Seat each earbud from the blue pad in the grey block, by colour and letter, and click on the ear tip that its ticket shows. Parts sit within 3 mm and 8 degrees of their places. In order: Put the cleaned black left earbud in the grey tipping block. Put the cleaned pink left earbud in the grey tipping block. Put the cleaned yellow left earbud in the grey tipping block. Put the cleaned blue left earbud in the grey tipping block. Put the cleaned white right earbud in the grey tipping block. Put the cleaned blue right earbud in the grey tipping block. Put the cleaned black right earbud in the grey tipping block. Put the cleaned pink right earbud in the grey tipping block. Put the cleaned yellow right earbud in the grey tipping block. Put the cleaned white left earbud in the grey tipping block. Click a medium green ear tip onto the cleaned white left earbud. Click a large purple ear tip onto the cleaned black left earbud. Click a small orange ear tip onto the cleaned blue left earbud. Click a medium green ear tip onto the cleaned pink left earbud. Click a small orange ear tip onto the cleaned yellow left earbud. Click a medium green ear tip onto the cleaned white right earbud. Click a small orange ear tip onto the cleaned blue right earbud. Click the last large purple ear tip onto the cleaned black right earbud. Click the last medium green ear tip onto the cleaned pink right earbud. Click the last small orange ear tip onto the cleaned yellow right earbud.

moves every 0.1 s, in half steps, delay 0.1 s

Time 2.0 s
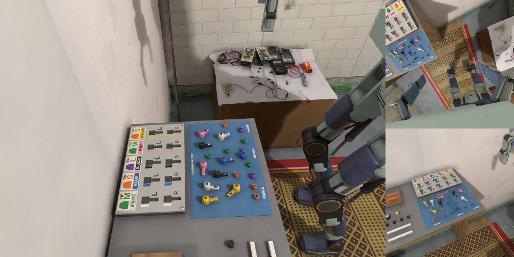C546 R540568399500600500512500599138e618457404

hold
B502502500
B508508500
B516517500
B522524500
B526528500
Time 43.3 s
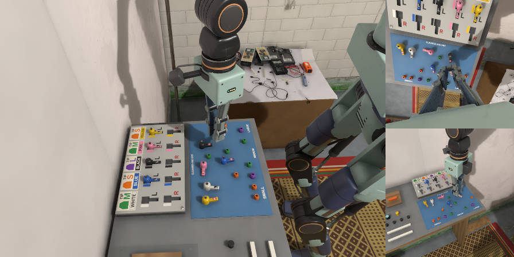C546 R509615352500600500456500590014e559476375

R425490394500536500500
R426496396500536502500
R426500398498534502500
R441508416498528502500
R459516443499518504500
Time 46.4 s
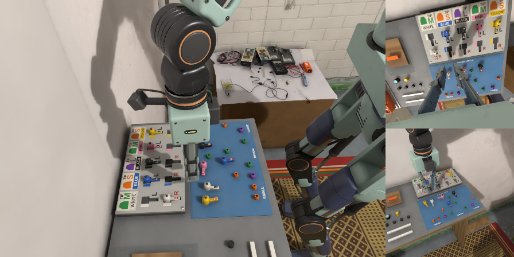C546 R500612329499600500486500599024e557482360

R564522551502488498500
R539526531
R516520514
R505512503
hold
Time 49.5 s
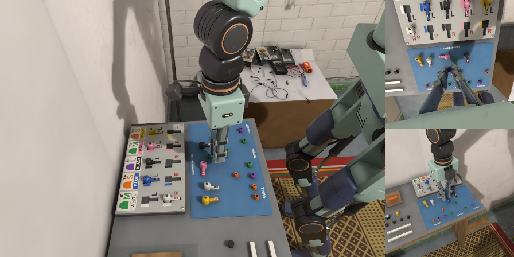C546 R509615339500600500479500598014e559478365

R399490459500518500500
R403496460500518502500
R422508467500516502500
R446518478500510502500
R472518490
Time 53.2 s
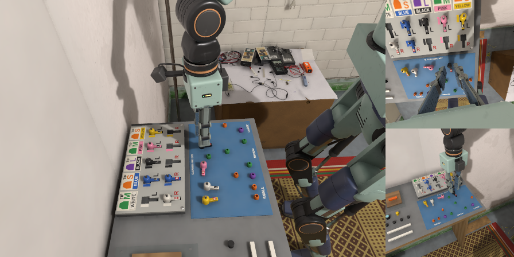C546 R503617354500600500480500598024e556479373

hold
hold
R498516500
R498532500
R498528500500502500500
R500510500
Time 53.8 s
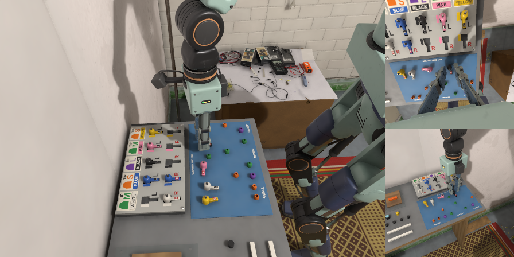C546 R503621354501600500481500598024e553481372

R502502500
hold
hold
R500500500500500500486
hold
hold
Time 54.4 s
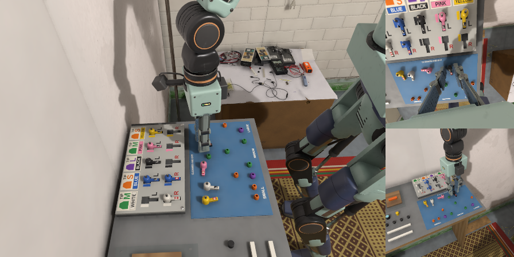C546 R503622354500600500481500598024e553482372

hold
hold
hold
R500500500500500500496
R500500500500500500505
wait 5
R480482487500504500500
R455468470500510500500
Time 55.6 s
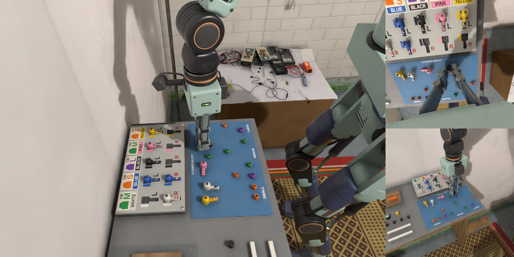C546 R502622353500600500482500598014e553482372

R432470454500516500500
R423484447500518502500
R435492455500514502500
R455496470500510502500
R478502485
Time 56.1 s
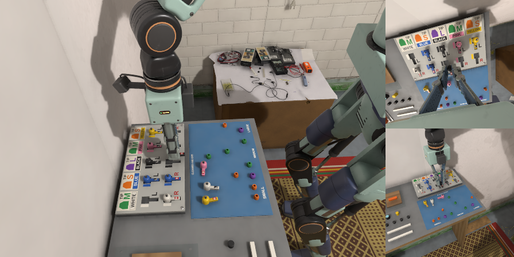C546 R485616341500600501495499600014e549488366

R493508495
hold
R500504500
hold
hold
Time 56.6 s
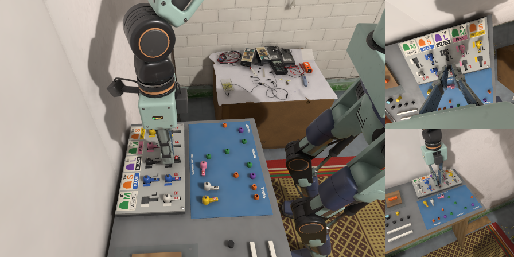C546 R484617340500600500496500600014e547491364

hold
R500504502
R500508502
R500510500
R500510500
R500510500
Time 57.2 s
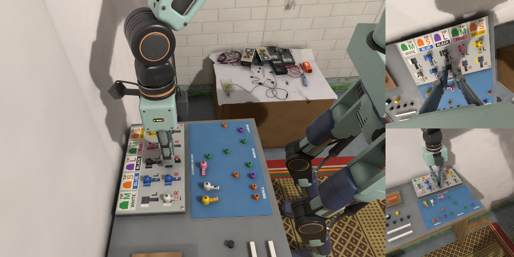C546 R484619340500600500496500600014e547492364

R500508500
R500504500
R500502500
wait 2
R500502500500500500510
hold
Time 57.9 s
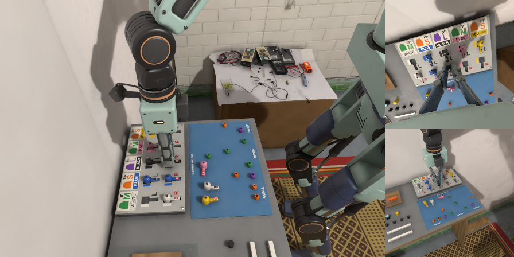C546 R484620340500600500496500600014e546492364

hold
hold
R504494499500510500500
R510482499500526500500
R518478497500544500500
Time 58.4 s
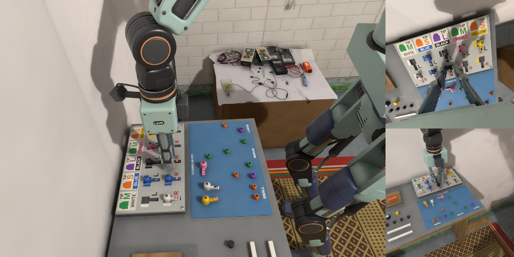C546 R484620340500600500499500600024e546492364

R526482496500560500500
R528488498500570500500
R528490498500572500500
R530494498500572500500
R530494498500572500500
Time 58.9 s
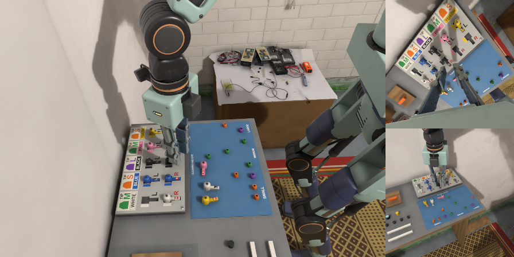C546 R491616340500600500553500585024e553486359

R530496498500572500500
R528496498500572500500
R528498498500572500500
R530500496500572500500
R526502496500564500500
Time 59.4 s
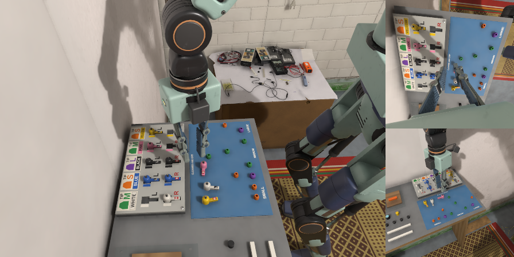C546 R499615339500600500595500532024e560483352

R518504499500548500500
R510508500500528500500
R504510499
R502508498500502500500
R500506500
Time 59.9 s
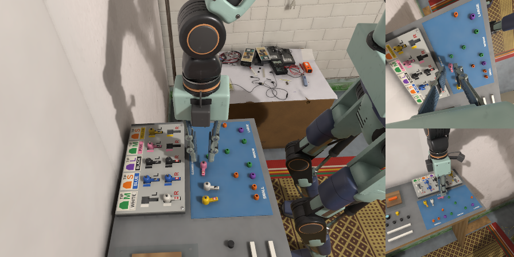C546 R503616339500600500600500494024e563482348

hold
hold
hold
R502516498500498500500
R503532495500496500500
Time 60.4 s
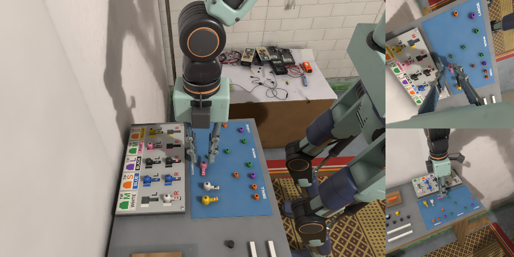C546 R503617339500600500600500494024e563483348

R502526498502496500500
R500510500
R500502500
R500502500
R500502500500500500486
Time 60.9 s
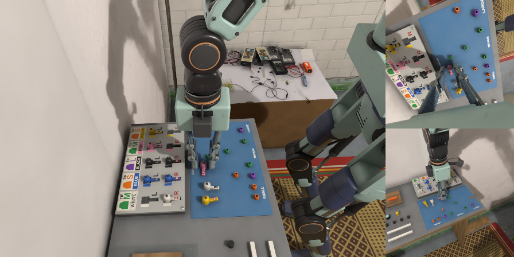C546 R503622338500600501600500496024e561485347

hold
hold
hold
hold
R500500500498500500496
R500500500498500500505
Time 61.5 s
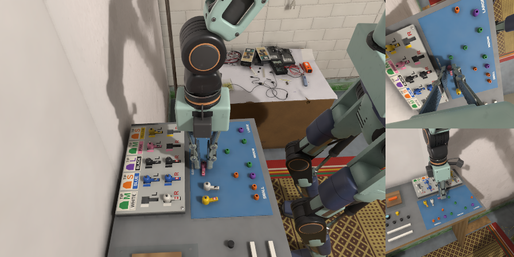C546 R503622338500600501600500496014e561485347

R500498500500500500500
hold
R500500500
hold
hold
hold
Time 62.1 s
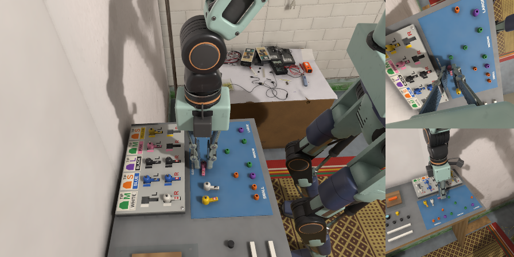C546 R503622338500600500600500496014e561485347

R491488505500480500500
R482476513500456500500
R473478520500436498500
R465486523500424498500
R463490526500418500500
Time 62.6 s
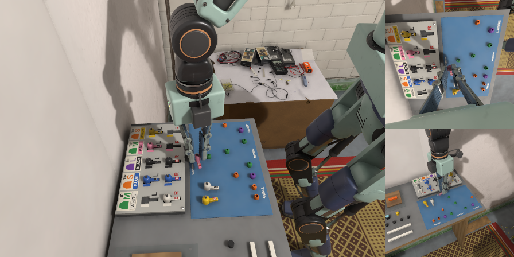C546 R499618341500600500594500533014e559484352

R463492526500414500500
R463492526500412500500
R463494526500414500500
R463496526500416500500
R465498525500418500500
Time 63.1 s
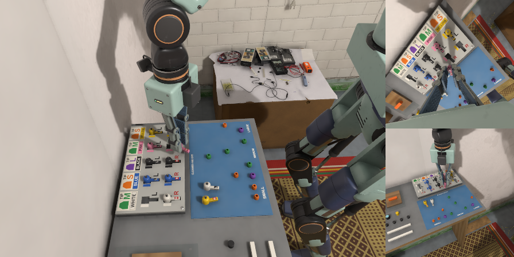C546 R488616348500600500540500591014e552485364

R472498518500434500500
R480500513500454500500
R491504505500476500500
R498510500
hold
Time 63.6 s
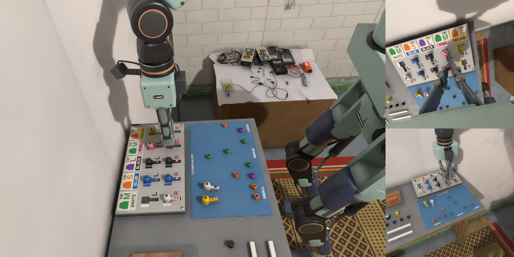C546 R483616352500600500496500600014e547488371

R500504500
hold
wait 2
R500504500
R500508500
R500512500
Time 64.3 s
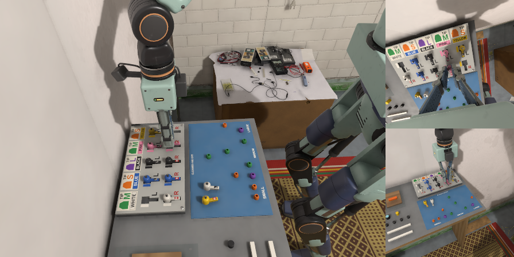C546 R483617352500600500497500600014e547489371

R500512500
R500510500
R500506500
R500504500
hold
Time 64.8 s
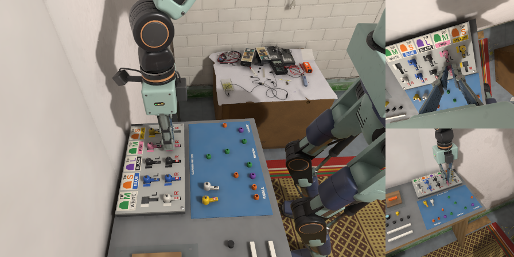C546 R483620352500600500497500600014e546491371

hold
R500502500500500500510
hold
R500502500
hold
R502490500
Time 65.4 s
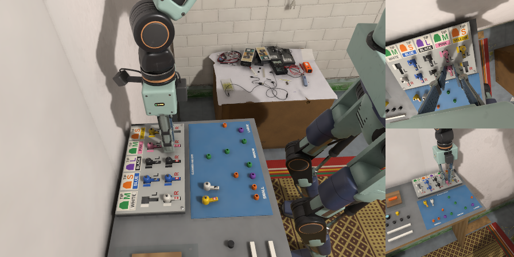C546 R483620352500600500497500600024e545491371

R502470498500498500500
R511464480500492500500
R525474452500484500500
R539486423500476500500
R549492406500468500500
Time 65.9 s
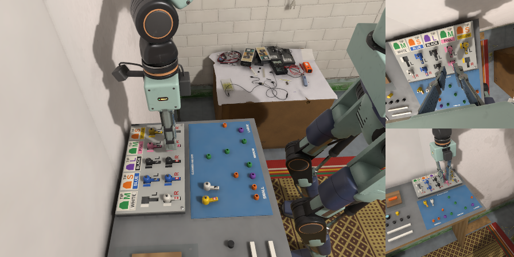C546 R486614347500600500490500600024e549487369

R555496397502464498500
R557498394502464498500
R551506407500468500500
R536514432498476500500
R520518459498486500500
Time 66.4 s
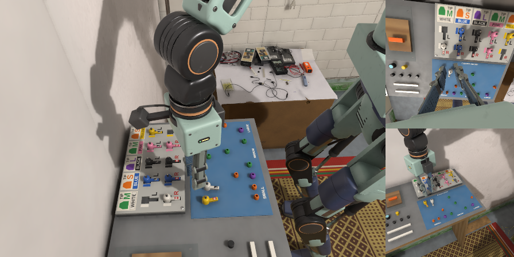C546 R500613321500600501460499592024e555485358

R508516483
R502510498
R500506502500500498500
hold
hold
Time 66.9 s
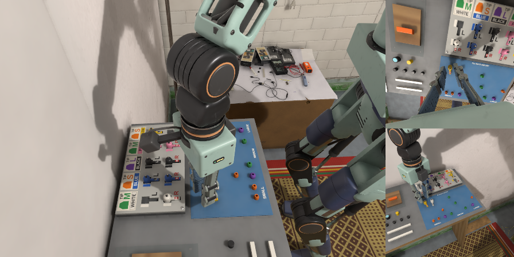C546 R503617315500600500454500589024e554487355

hold
R500516500500498500500
R502532502
R502528502
R500512500
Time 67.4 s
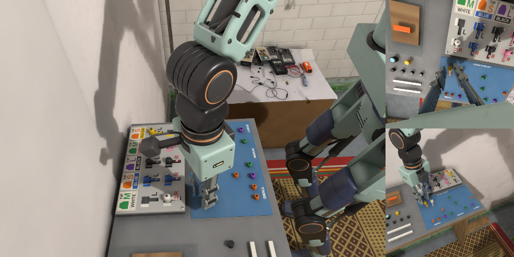C546 R503620316500600500453500588024e553489354

hold
hold
R500500500500500500486
hold
hold
hold
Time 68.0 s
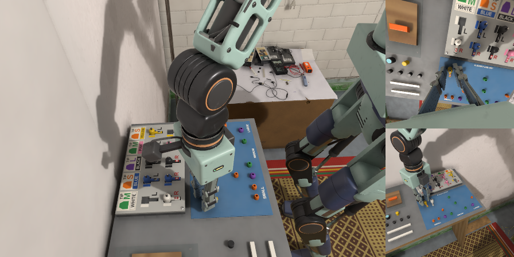C546 R503622316500600500453500588017e552490354

hold
hold
R500500500500500500496
R500500500500500500505
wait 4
R494472515
R487446532500502500500
R474450556500506500500
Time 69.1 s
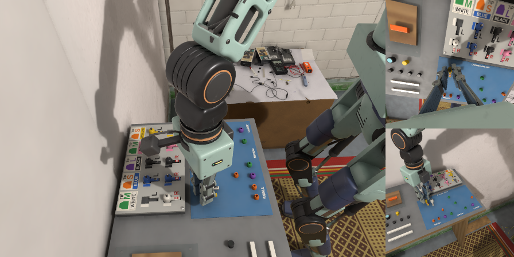C546 R502618318500600500454500589014e553488355

R465470580500510500500
R459484591500512500500
R459488591500510500500
R461494591500510500500
R461498591502510500500
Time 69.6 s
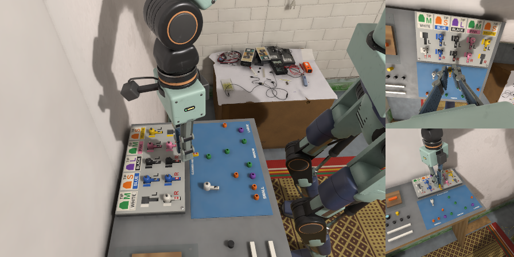C546 R492611340500600500462500592014e553483368

R459500593502510500500
R459506589500510500500
R468520571500508500500
R479530550500506502500
R489526524
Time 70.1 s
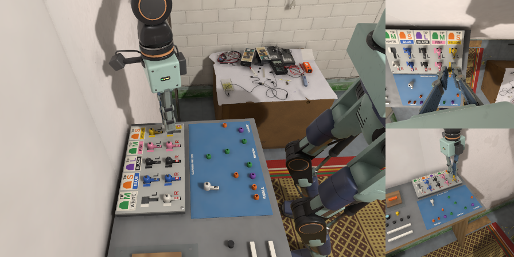C546 R482614362501600500470500595014e548486379

R497514507
R500508500
hold
hold
hold
R500504500
